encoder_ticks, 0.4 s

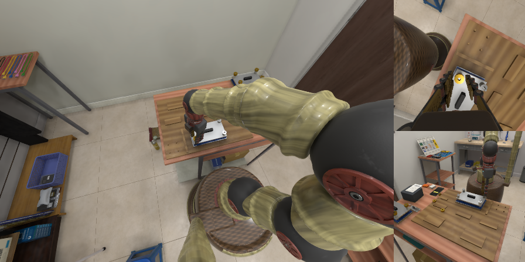R joints -20 -21 32 122 0 47 -101, 345 118 105, 0 0 -100, 86 51 0, 33. Torso joints 102. Camera 36 179 755, 46 -10 -88, -21 -98 0
1817,1806,2415,3433,2050,2584,904,33,102

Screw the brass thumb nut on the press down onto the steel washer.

1816,1809,2414,3433,2047,2585,305,33,102
